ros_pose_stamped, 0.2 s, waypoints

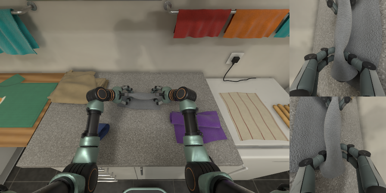R 637 -58 183, 56 55 -62, 74 0 67, 18, tips 0 -23 145, 12 13 147, -12 12 146. L 637 88 185, 57 -53 -63, -74 0 -67, 19, tips 0 23 146, 12 -13 147, -12 -14 147. Base. Head 0 50. Camera 130 0 778, 64 0 -77, 0 -100 0
right_pose: {position: {x: 0.6371, y: -0.0580, z: 0.1829}, orientation: {x: 0.559, y: 0.706, z: 0.432, w: 0.052}}
right_gripper: {position: 0.0183}
right_thumb: {thumb_x: 0.0000, thumb_y: -0.0229, thumb_z: 0.1451}
right_index: {index_x: 0.0115, index_y: 0.0126, index_z: 0.1467}
right_middle: {middle_x: -0.0115, middle_y: 0.0123, middle_z: 0.1465}
left_pose: {position: {x: 0.6365, y: 0.0879, z: 0.1855}, orientation: {x: -0.565, y: 0.703, z: -0.428, w: 0.061}}
left_gripper: {position: 0.0193}
left_thumb: {thumb_x: 0.0000, thumb_y: 0.0229, thumb_z: 0.1458}
left_index: {index_x: 0.0115, index_y: -0.0132, index_z: 0.1466}
left_middle: {middle_x: -0.0115, middle_y: -0.0140, middle_z: 0.1466}
base: {forward: 0.0000, left: 0.0000, turn_left: 0.000}
head: {pan: -0.002, tilt: 0.878}

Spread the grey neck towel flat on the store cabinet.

right_pose: {position: {x: 0.6316, y: -0.0578, z: 0.1829}, orientation: {x: 0.575, y: 0.707, z: 0.412, w: 0.024}}
right_gripper: {position: 0.0194}
right_thumb: {thumb_x: 0.0000, thumb_y: -0.0246, thumb_z: 0.1455}
right_index: {index_x: 0.0115, index_y: 0.0146, index_z: 0.1471}
right_middle: {middle_x: -0.0115, middle_y: 0.0148, middle_z: 0.1469}
left_pose: {position: {x: 0.6316, y: 0.0874, z: 0.1858}, orientation: {x: -0.585, y: 0.706, z: -0.397, w: 0.042}}
left_gripper: {position: 0.0202}
left_thumb: {thumb_x: 0.0000, thumb_y: 0.0244, thumb_z: 0.1457}
left_index: {index_x: 0.0115, index_y: -0.0158, index_z: 0.1470}
left_middle: {middle_x: -0.0115, middle_y: -0.0160, middle_z: 0.1471}
base: {forward: 0.0000, left: -0.0001, turn_left: 0.000}
head: {pan: -0.002, tilt: 0.876}
